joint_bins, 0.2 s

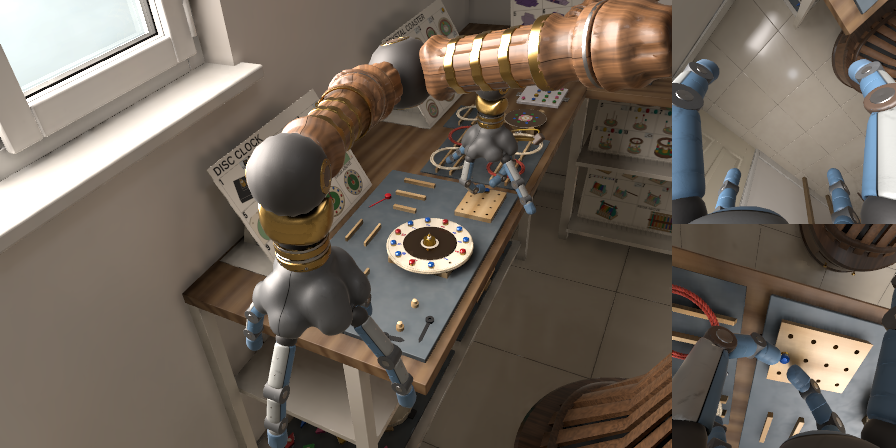R joints 70 65 -121 119 53 -78 2, 483 -273 34, 0 0 -100, 53 85 0, 18, tips 0 -19 163, 146 0 157, 0 19 163, -146 0 158. L joints -18 74 88 124 -77 -101 -14, 446 549 291, 0 0 -100, 0 -100 0, 195, tips 0 110 179, 110 0 179, 0 -110 179, -110 0 179. Torso joints 434. Camera 141 940 867, 45 -67 -59, -87 -48 -11

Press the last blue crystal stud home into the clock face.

128 127 127 127 127 129 128 24 128 128 128 128 128 128 128 128 128 128 128 128 128 128 128 128 128 128 128 255 128 128 128 128 128 128 128 128 128 128 128 128 128
